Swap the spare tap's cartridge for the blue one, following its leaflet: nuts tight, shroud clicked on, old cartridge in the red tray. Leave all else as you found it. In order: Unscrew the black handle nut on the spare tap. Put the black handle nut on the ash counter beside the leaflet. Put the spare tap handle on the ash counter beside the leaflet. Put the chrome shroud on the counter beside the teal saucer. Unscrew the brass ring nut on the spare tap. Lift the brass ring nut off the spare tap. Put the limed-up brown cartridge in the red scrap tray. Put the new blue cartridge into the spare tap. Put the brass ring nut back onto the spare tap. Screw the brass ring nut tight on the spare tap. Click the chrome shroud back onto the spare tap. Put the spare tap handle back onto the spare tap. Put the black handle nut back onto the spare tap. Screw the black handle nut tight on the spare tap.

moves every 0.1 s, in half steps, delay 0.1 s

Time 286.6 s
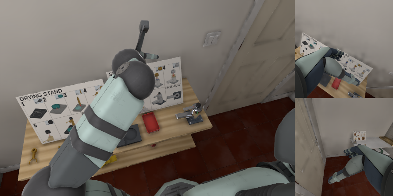C556 R633568368521572566595501470081t513490603i518589604m503590605r489590602e588564286 L492589352556554563583469454081t513510603i518411604m503411605r489410602e460575255

E562529
hold
hold
hold
hold
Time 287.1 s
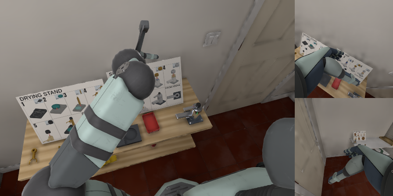C556 R633568368521572566595501470081t513490603i518589604m503590605r489590602e588564287 L492589352556554563583469454081t513510603i518411604m503411605r489410602e460575255

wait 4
Ri501500500r500487501
Ri502500500m501500500r500463494
Rm502500500r502448471
Rr502459456
Rr502483464
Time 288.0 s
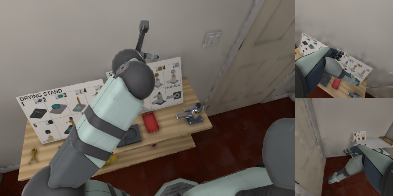C556 R633568368521572566595501470081t513490603i520589604m505590605r491536576e588564287 L492589352556554563583469454081t513510603i518411604m503411605r489410602e460575255

Rr501496483
Rr500499494
Rr500500496
hold
Li501500500r500513501
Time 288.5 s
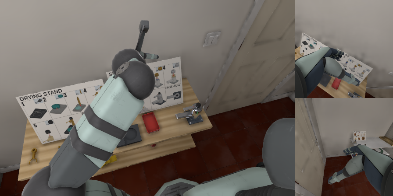C556 R633568368521572566595501470081t513489603i520589604m505590605r491534556e588564287 L492589352556554563583469454081t513510603i518411604m503411605r489410602e460575255

Li502500500m501500500r500537494
Lm502500500r502552471
Lr502540456
Lr502519464
Lr501504483
